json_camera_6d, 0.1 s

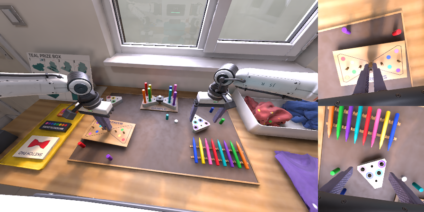R 230 69 553, 0 68 73, -100 -3 3, 111. L -257 105 529, 0 69 72, -98 -13 12, 12. Base. Camera 526, 0 -68 -73
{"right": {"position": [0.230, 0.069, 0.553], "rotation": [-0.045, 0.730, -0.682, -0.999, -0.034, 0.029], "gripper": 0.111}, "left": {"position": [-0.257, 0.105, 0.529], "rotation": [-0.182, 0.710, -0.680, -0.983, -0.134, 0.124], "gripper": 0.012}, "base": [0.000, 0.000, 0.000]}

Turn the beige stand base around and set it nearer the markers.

{"right": {"position": [0.230, 0.070, 0.552], "rotation": [-0.046, 0.731, -0.680, -0.999, -0.036, 0.028], "gripper": 0.111}, "left": {"position": [-0.245, 0.085, 0.509], "rotation": [-0.316, 0.696, -0.645, -0.949, -0.231, 0.215], "gripper": 0.000}, "base": [0.000, 0.000, 0.000]}
